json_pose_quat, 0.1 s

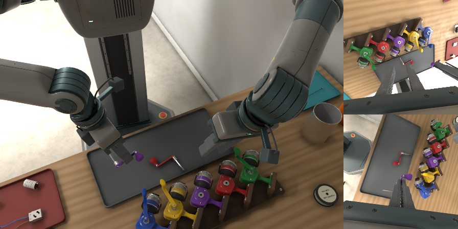R 578 -44 136, 8 30 -95, 93 33 18, 3. L 642 157 194, -24 -26 -93, 8 -97 25, 36. Camera 985 -37 825, -58 16 -80, 26 97 0
{"right": {"position": [0.578, -0.044, 0.136], "rotation": [0.050, -0.560, -0.814, -0.147], "gripper": 0.003}, "left": {"position": [0.642, 0.157, 0.194], "rotation": [0.129, 0.983, 0.022, -0.127], "gripper": 0.036}}

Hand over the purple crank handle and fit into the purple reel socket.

{"right": {"position": [0.577, -0.028, 0.175], "rotation": [0.057, -0.489, -0.843, -0.217], "gripper": 0.000}, "left": {"position": [0.635, 0.114, 0.208], "rotation": [0.187, 0.968, -0.048, -0.160]}}
